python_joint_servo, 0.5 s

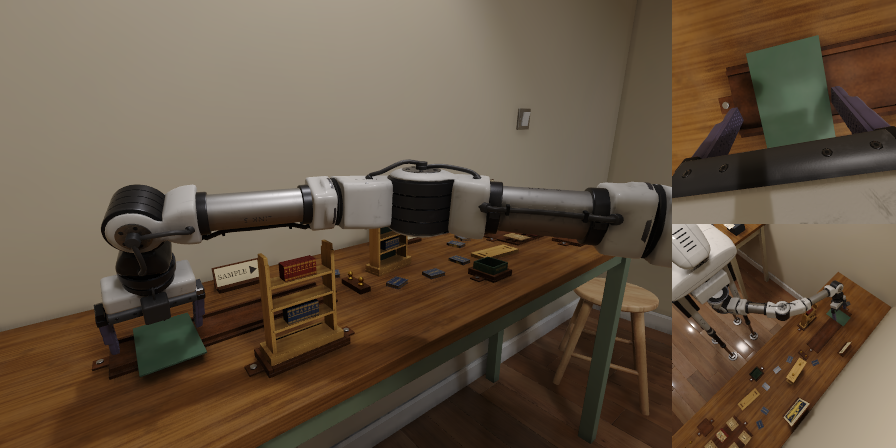R joints -26 93 -93 48 -111 84 74, 775 528 857, 44 0 -90, 2 -100 1, 109. Torso joints 552. Base. Camera 223 537 1142, 82 -52 -25, -54 -84 -4
arm.servo_j([-0.457, 1.631, -1.617, 0.842, -1.931, 1.458, 1.299])
arm.gripper.move(0.109)
torso.move(0.552)
base.move(0.000, 0.000, 0.000)

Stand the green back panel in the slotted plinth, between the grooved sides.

arm.servo_j([-0.369, 1.691, -1.785, 1.295, -2.235, 1.489, 1.727])
